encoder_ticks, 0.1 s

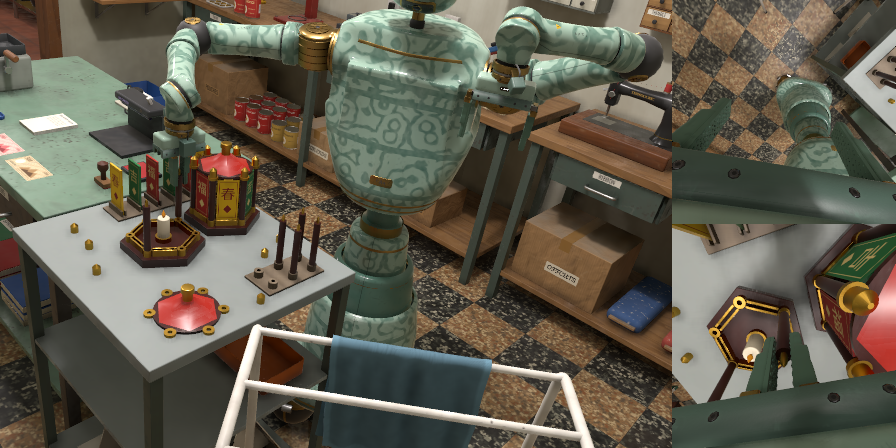R joints 82 79 -88 107 113 -95 -3, 403 -434 149, 0 0 -100, -87 50 0, 14. L joints 147 54 -114 120 162 -114 99, 353 239 408, 0 0 -100, 0 -100 0, 110. Torso joints 371. Base. Camera 1612 238 852, -85 -20 -50, -30 95 13
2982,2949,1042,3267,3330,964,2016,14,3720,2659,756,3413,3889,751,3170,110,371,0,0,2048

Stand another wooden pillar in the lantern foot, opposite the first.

2971,2945,1039,3260,3317,980,2009,0,3719,2657,756,3412,3889,751,3170,110,371,0,0,2048
